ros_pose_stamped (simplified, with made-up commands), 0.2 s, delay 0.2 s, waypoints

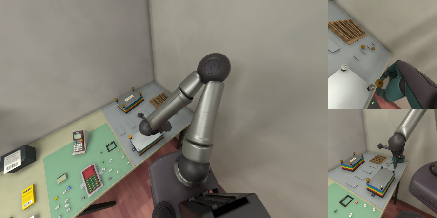R 329 44 980, 0 0 -100, 46 -89 0, 9, tips 15 31 124, 15 65 125, 6 45 63, -10 43 56, -22 42 51. Base. Camera 13 133 1639, 58 -17 -80, -28 -96 0
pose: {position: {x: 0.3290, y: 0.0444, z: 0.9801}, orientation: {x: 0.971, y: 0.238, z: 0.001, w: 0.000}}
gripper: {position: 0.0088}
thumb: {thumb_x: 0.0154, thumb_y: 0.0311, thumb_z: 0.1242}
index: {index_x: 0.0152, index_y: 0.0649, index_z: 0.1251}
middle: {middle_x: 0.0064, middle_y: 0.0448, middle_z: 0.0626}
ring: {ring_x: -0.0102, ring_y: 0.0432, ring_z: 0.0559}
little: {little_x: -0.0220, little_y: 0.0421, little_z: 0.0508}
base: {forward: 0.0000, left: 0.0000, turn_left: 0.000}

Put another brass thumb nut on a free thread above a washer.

pose: {position: {x: 0.3295, y: 0.0498, z: 0.9784}, orientation: {x: 0.971, y: 0.238, z: 0.001, w: 0.000}}
gripper: {position: 0.0000}
thumb: {thumb_x: 0.0162, thumb_y: 0.0373, thumb_z: 0.1228}
index: {index_x: 0.0161, index_y: 0.0584, index_z: 0.1236}
middle: {middle_x: 0.0064, middle_y: 0.0449, middle_z: 0.0635}
ring: {ring_x: -0.0104, ring_y: 0.0435, ring_z: 0.0557}
little: {little_x: -0.0220, little_y: 0.0411, little_z: 0.0518}
base: {forward: -0.0003, left: 0.0000, turn_left: 0.000}
